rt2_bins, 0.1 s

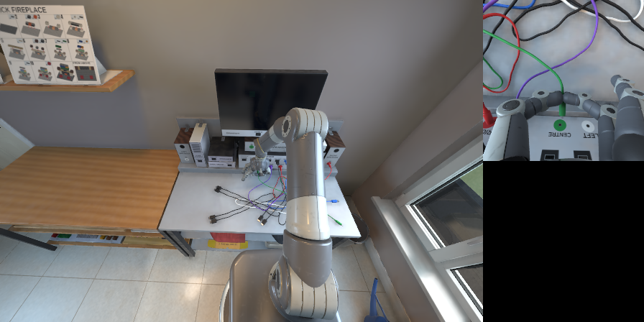R 660 19 81, 5 1 -100, 6 100 1, 0, tips 0 -13 158, 30 95 176, 0 8 161, -30 95 176. Base. Camera 20 153 921, 68 -3 -74, -4 -100 0

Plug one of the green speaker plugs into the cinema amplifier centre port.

0 132 127 127 128 128 128 255 128 128 128 128 128 128 128 128 128 128 128 128 128 128 128
